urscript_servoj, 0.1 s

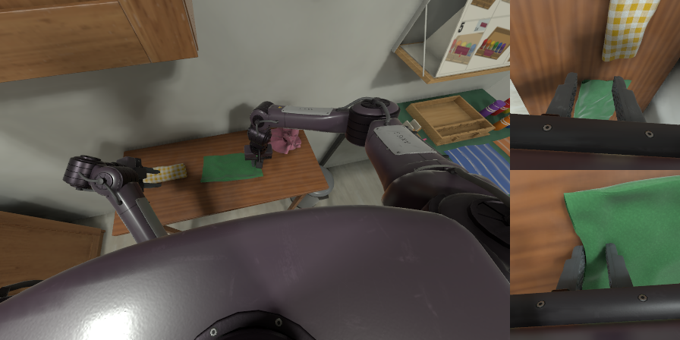R joints 67 24 -96 75 -68 -15 145, 485 -98 773, 0 4 -100, 10 99 4, 24. L joints 3 -10 21 115 40 -112 -150, 433 289 891, 25 -33 -91, 97 2 26, 40. Torso joints 767. Base. Head -12 63. Camera 116 -13 1457, 44 -9 -89, -20 -98 0
servoj([1.1706, 0.4201, -1.6726, 1.3144, -1.1831, -0.2613, 2.5268]) # right
rq_move(200) # right
servoj([0.0448, -0.1741, 0.3677, 2.0091, 0.6905, -1.9481, -2.6137]) # left
rq_move(163) # left
set_torso([0.767])
set_base([0.000, 0.000, 0.0000])
set_head([-0.2011, 1.1005])

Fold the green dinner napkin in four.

servoj([1.1646, 0.4114, -1.6702, 1.2988, -1.1761, -0.2500, 2.5201]) # right
rq_move(206) # right
servoj([0.0451, -0.1734, 0.3674, 2.0091, 0.6904, -1.9490, -2.6131]) # left
set_base([0.000, 0.000, -0.0001])
